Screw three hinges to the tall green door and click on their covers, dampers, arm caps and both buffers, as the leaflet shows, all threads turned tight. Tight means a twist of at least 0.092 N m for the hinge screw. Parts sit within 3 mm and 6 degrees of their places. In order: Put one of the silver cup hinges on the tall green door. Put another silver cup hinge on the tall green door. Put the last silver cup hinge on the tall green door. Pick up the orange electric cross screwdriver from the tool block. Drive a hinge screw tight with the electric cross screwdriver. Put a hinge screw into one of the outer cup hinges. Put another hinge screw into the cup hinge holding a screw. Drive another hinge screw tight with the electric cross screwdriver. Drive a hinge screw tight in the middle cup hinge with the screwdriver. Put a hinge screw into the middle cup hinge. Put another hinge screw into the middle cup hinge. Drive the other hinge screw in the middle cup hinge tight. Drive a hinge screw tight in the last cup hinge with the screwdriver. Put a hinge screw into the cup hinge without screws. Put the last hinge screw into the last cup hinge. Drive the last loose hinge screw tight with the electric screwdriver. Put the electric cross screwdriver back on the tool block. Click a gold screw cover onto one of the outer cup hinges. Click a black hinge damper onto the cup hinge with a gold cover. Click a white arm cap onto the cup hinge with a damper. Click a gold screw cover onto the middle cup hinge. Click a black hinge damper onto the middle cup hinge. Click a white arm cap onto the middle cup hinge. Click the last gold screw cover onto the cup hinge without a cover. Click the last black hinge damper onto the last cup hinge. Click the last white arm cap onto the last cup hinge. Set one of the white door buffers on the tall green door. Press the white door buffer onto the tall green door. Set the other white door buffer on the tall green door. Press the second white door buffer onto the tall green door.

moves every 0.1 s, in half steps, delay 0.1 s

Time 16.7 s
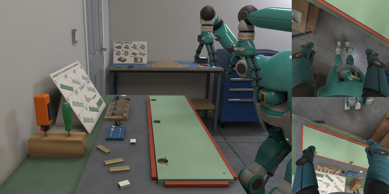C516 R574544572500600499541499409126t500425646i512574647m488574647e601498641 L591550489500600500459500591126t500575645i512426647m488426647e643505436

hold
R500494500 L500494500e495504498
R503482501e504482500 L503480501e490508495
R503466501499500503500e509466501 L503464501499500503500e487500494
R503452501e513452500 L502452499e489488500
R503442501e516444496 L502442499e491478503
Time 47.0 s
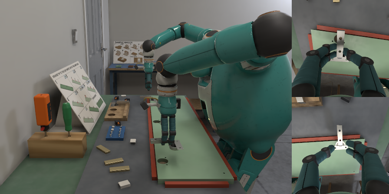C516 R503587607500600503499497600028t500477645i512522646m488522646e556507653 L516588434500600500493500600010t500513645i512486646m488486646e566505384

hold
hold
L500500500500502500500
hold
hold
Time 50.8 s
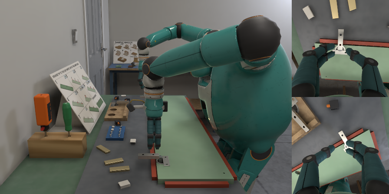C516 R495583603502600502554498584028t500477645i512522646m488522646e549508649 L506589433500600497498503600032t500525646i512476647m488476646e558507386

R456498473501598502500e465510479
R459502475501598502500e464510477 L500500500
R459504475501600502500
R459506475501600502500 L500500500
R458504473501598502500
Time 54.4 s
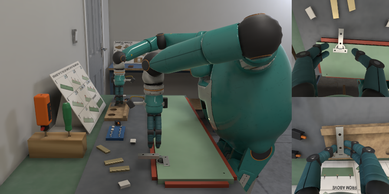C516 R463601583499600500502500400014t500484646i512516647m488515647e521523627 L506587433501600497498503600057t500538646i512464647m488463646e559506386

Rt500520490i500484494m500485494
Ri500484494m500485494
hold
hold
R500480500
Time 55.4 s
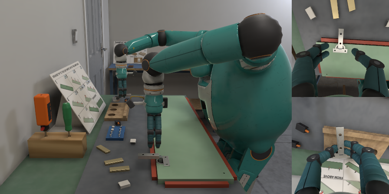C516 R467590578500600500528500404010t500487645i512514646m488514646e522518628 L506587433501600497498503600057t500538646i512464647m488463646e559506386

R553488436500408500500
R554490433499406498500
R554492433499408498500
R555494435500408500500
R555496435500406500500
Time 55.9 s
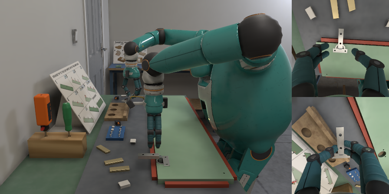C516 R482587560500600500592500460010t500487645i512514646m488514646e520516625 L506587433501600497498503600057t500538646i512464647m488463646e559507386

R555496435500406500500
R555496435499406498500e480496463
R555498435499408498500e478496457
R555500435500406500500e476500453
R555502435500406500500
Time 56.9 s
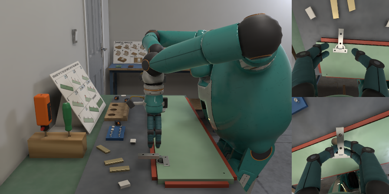C516 R511587524500600500521500598010t500487645i512514646m488514646e508518600 L506587433501600497498503600057t500538646i512464647m488463646e559507386

R520522478498468501500
R507514491498486501500
hold
hold
R477506500502500499500
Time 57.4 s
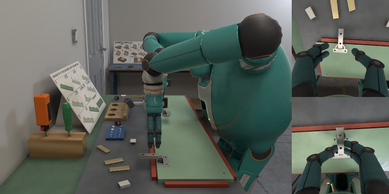C516 R515590520500600499498501600010t500487645i512514646m488514646e506521593 L506587433501600497498503600057t500538646i512464647m488463646e559507386

R452514498504500499500
R449522500506500498500
R460526500
R478522499502498499500e499504492
R494518500
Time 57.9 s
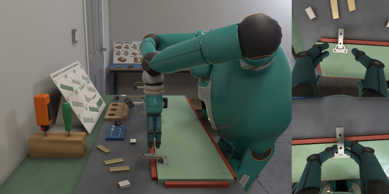C516 R505596520501600503498497600010t500487645i512514646m488514646e506523592 L506587433501600497498503600057t500538646i512464647m488463646e559507386

R500518500
R500518500
R500514500
R502512499
hold
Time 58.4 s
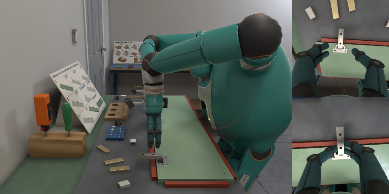C516 R504600520501600503498497600010t500487644i512514646m488514646e506525591 L506587433501600497498503600057t500538646i512464647m488463646e559507386

R504506500
hold
hold
Rt500514494i500488495m500488495
Rt500505499i500496499m500496499
Rt500499500i500501500m500501500
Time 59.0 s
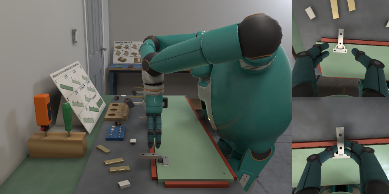C516 R504601520501600503498497600010t500487645i512515646m488514646e506526591 L506587433501600497498503600057t500538646i512464647m488463646e559507386

Rt500498500i500502500m500502500
Rt500497500i500503500m500503500
Rt500497500i500504500m500504500
Rm500503500
Rt500497500
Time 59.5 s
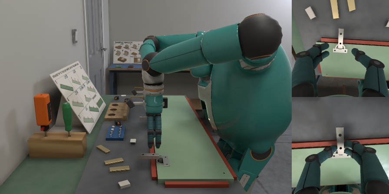C516 R504601520501600503498497600018t500483645i512518647m488518646e506526591 L506587433501600497498503600057t500538646i512464647m488463646e559507386

Rt500497500
Rt500497500m500501500
hold
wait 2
R500478500 L492480503499492498500
R498454501 L481462507500478496500
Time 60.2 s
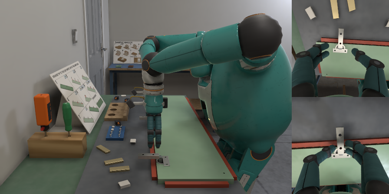C516 R504601520501600503498497600024t500479645i512520647m488520646e506526591 L506587433501600497498503600057t500538646i512464647m488463646e559507386

R484438508 L454456515504450492500
R469438515 L429462522506422487500e438502529
R460460519 L416466527507408485500e429502539
R461486521 L414474527510406486500e435506539
R477498513 L415480525513404489500
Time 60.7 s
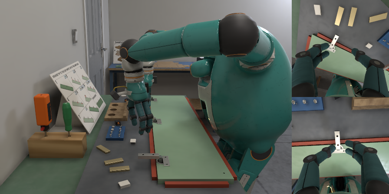C516 R499587522501600503498497600024t500479645i512520647m488520646e507518594 L492576438510599504446502584057t500538646i512464647m488463646e547506393

L417484524514402491500
R500500500501500502500 L417482524515404494500
R500500500 L418486526516404498500
L418490526518402502500
L420490527517402505500e489496510
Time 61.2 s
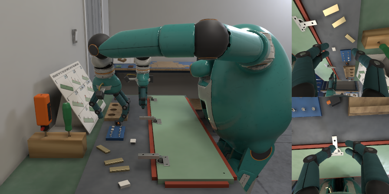C516 R496587524501600503498497600024t500479645i512520647m488520646e507517595 L469571446504596527400502509057t500538646i512464647m488463646e535509401

L420492527515404507500e491490510
L420492527515404512500
L425496528511408513500
L429496526509412514500
L433500527507418514500
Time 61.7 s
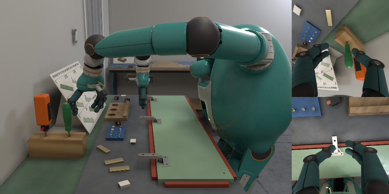C516 R496587524501600503498497600024t500479645i512520647m488520646e507517595 L446569454470591529432501427057t500538646i512464647m488463646e531507405

L436502528506420515500
L441506526503428514500
L454510519500444511500
L470510511498464507500
L489504504500484504500
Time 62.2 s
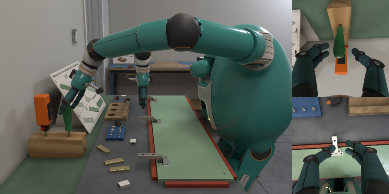C516 R496587524501600503498497600024t500479645i512520647m488520646e507517595 L430570460447585504493500400057t500538646i512464647m488463646e522505417

hold
hold
hold
Rt500498501i500502501m500502501 L498502501
Rt500486505i500514504m500514504
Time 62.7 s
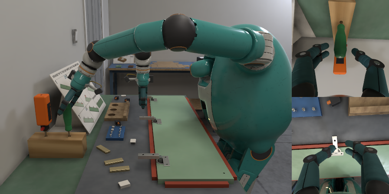C516 R496587524501600503498497600024t500479645i512520647m488520646e507517595 L428571461446584500500500400057t500538646i512464647m488463646e521506419

Rt500469505i500530504m500532504 L500500500
Rt500454501i500544501m500546501
Rt500458496i500541496m500537497
Rt500474495i500528495m500526495
Rt500488496
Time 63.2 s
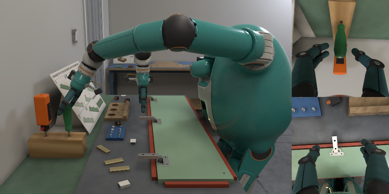C516 R496587524501600503498497600117t500431648i512565649m488565649e507517595 L428571461446584500500500400057t500538646i512464647m488463646e520506419

hold
Rt500499499
L493504498
L478512499500498500500
L466518500
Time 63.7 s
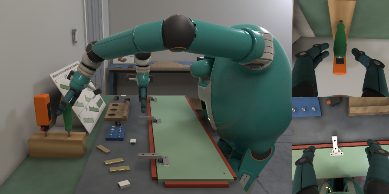C516 R496587524501600503498497600126t500426646i512574647m488573647e507517595 L427571461445584500500500400057t500538646i512464647m488463646e520506420

L455520499
L450516497
L451510499
L457504499
L465504498
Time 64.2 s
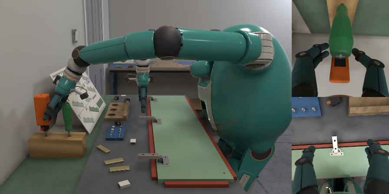C516 R496587524501600503498497600126t500425645i512574647m488573647e507517595 L414575461446584500501500400057t500538646i512464647m488463646e514513430

L474502499
hold
hold
Lt500496500i500503500m500503500
Lt500495500i500505500m500505500
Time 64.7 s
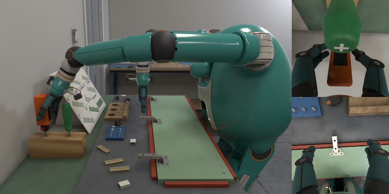C516 R496587524501600503498497600126t500425645i512574647m488573647e507517595 L410576460446584500501500400057t500538646i512464647m488463646e512516436

Lt500495500
Lt500495500i500505500m500505500
Lt500495500i500505500m500505500
Lt500495500i500505500m500505500
Lt500494500i500505500m500505500
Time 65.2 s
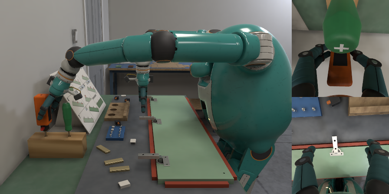C516 R496587524501600503498497600126t500425645i512574647m488573647e507517595 L410576460446584500501500400043t500530646i512470647m488470646e512516436

Lt500494500i500505500m500505500
Lt500499500i500500499m500501500
Lt500488496i500509498m500508498
Lt500476491i500518495m500517495
Lt500466484i500527491m500526491
Lt500468485
Lt500468485i500527491m500526491
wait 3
L500484500
L500464500
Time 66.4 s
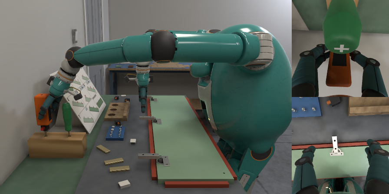C516 R496587524501600503498497600126t500425645i512574647m488573647e507517595 L410576460446584500501500400035t500525645i512473646m488473646e512516436

L498436501
L503418501
L517414500
L534424500e521444469
L562454501
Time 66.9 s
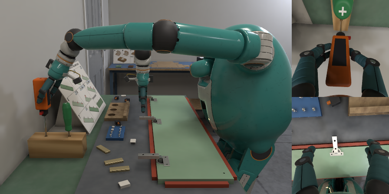C516 R496587524501600503498497600126t500425645i512574647m488573647e507517595 L411559461445584500501500400035t500525645i512473646m488473646e513507434

L586482502
L590498501
L577496501
L550500503
L522502502
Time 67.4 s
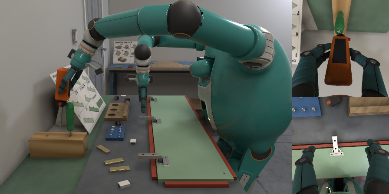C516 R496587524501600503498497600126t500425645i512574647m488573647e507517595 L431553460445583499501500400035t500525645i512473647m488473646e524497417

hold
hold
hold
B499502500
B497506500
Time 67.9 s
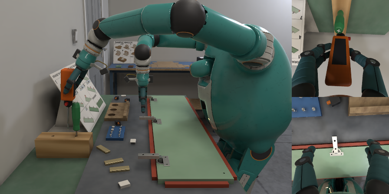C516 R496587524501600503498497600126t500425645i512574647m488573647e507517595 L434553461445584499501500400035t500525645i512473647m488473646e525496416

B495512500
B493517500
Lt500469486i500528489 B491522500
B490526500
B488529500
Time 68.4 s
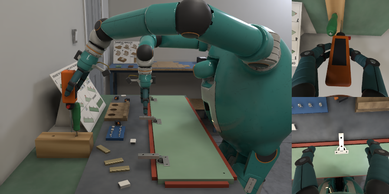C516 R499587517501600503498497600126t500425645i512574647m488573647e510517588 L437553454446584499501500400035t500525645i512473647m488473646e528497409

B487532500
B486534499
B486535499
B486536500
B486536500
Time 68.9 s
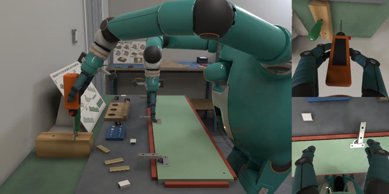C516 R507587499501600503498497600126t500425645i512574647m488573647e518517571 L445553436446584500501500400035t500525645i512473647m488473646e536496391

B486535500
B486533500
B487530500
B489527500
B491523500
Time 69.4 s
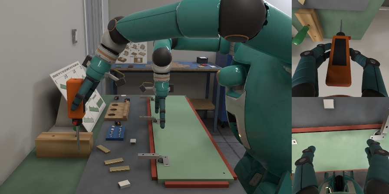C516 R515587481501600503498497600126t500425645i512574647m488573647e526517552 L453553417446584500501500400035t500525645i512473647m488473646e544496373

B492519500
B494514500
B497509500
hold
hold
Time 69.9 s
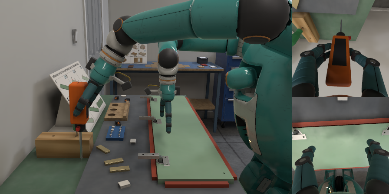C516 R519587471501600503498497600126t500425645i512574647m488573647e530517543 L457553408445584500501500400035t500525645i512473647m488473646e548496363

hold
hold
hold
hold
hold
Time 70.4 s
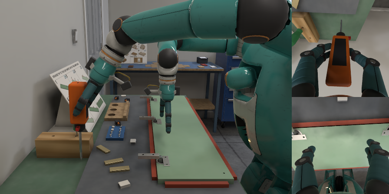C516 R519587472501600503498497600126t500425645i512574647m488573647e530517543 L457553408446584500501500400035t500525645i512473647m488473646e548496363

hold
R498492501t500508500i500493500m500492500 L517498489500502500500
R494484502500504500500t500512500i500488500m500488500 L538498475500506500500
R480486503500512500500t500512500i500489500m500488500 L559496459500508500500
R466494506500520500500t500509500i500490500m500489500 L578498450500510500500
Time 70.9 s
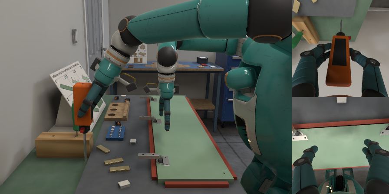C516 R518585472501600503500497600113t500434646i512565647m488564647e530516543 L462553405446584501498500400035t500525645i512473647m488473646e551496359

R455500510498526501500t500507500i500489500m500489500 L586498445500512500500
R445504512498530501500t500505500i500489500m500489500 L588498444500512500500
R439508514498534501500t500505500i500490500m500489500 L589498442500512500500
R439510514499534503500t500506500i500489499m500489497 L591498441502514499500
R439512514501534502500t500507500i500489495m500489493 L588498444501514497500
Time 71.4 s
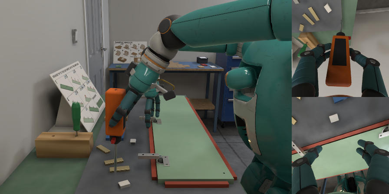C516 R503586475502600501527498596088t500444646i512550647m488548647e530518543 L485553389445584507487500401035t500525645i512473647m488473646e573495341

R440514511501534502500t500508500i500489491m500488487 L581498449499512498500
R441516513499534503500t500509498i500487485m500488487 L562498460500508500500
R439518514499534503500t500509495i500489488m500489491 L541498472500506500500
R441522513499532503500t500509491i500490492m500490495 L521498488
R443524512499532503500t500509488i500490497m500491498
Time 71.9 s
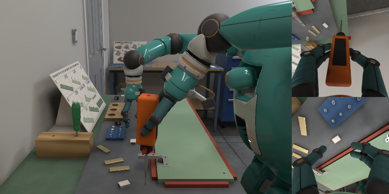C516 R487590479501600501557499582056t500457643i512530632m488530632e529521540 L502553378446584512479500402035t500525645i512473647m488473646e596496332

R447528513499530503500t500511488i500488499m500487499 L500498500
R453530511501526502500t500510492i500488500m500489500
R467534508501518502500t500508496i500495500m500495500
R480534503500512500500t500506499i500495500m500496500
R490528502t500505500i500497500
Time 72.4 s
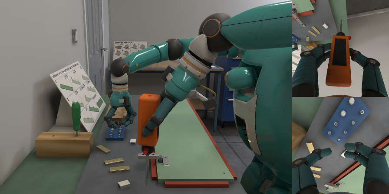C516 R475599482501600500574499567028t500472629i512517631m488516631e529526532 L502553378447584512478500402035t500525645i512473647m488473646e597496332

R496518501t500508500
R500510500499500503500
Rt500506500
Rt500505500
Rt500504500
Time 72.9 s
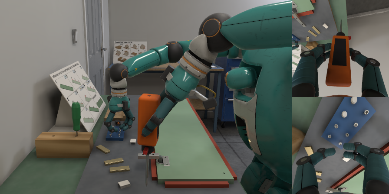C516 R474602482500600500575500566017t500481630i512515631m488514631e529529531 L502553378447584512479500402035t500525645i512473647m488473646e597496332

R500502500t500503498i500497499m500497499
R500510500t500501499i500498499m500498499 Lt500470487
R502520499502500499500t500501500i500501500m500501500
R501522497i500501501m500501501
R499518498
